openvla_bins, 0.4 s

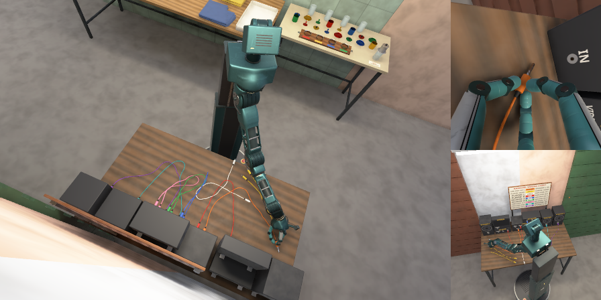R 287 513 1304, -10 97 20, -83 3 -55, 13, tips 0 -18 152, 8 5 149, -15 9 153. Base. Camera 1374, 11 -47 -88

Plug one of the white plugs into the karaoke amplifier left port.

129 126 124 128 128 128 35 128 128 128 132 131 129 127 128 128 128 128 128
